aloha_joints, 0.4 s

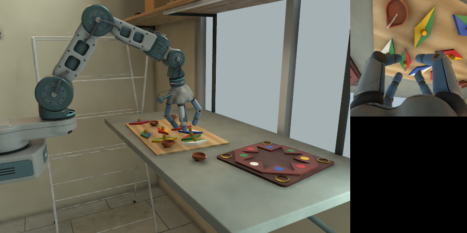R joints -1 7 26 97 -7 46 -62, 686 -5 76, 20 7 -98, 44 88 16, 54, tips 0 -37 158, 37 0 158, 0 37 158, -37 0 158. Torso joints 584. Base. Camera 213 -996 368, 39 89 -23, 91 -40 -2
[-0.026, 0.117, 0.455, 1.686, -0.127, 0.798, -1.086, 0.34, 0.000, -0.037, 0.158, 0.037, 0.000, 0.158, 0.000, 0.037, 0.158, -0.037, 0.000, 0.158, 0.584, 0.000, 0.000, 0.000]

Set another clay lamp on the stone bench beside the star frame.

[-0.172, 0.037, 0.565, 1.508, -0.060, 0.854, -0.900, 0.34, 0.000, -0.037, 0.158, 0.037, 0.000, 0.158, 0.000, 0.037, 0.158, -0.038, 0.000, 0.158, 0.584, 0.000, 0.000, 0.000]
